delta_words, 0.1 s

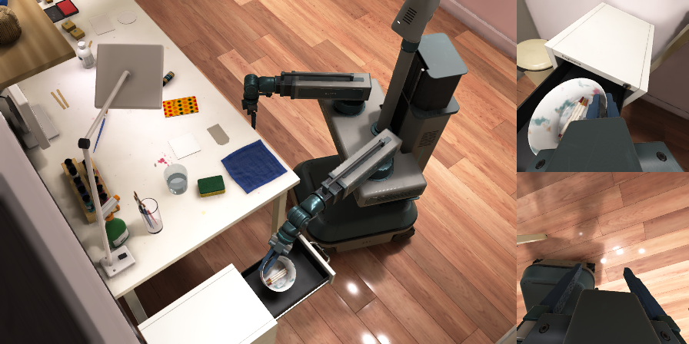R -7 1876 1542, 0 100 0, -22 0 97, 80. L 43 1795 772, -51 66 -55, -85 -28 45, 10. Camera 2432, 1 83 56, 100 -1 0

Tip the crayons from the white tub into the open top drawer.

L right 1 near 3 tipaway 2 ccw 2 tipleft 2 close 4
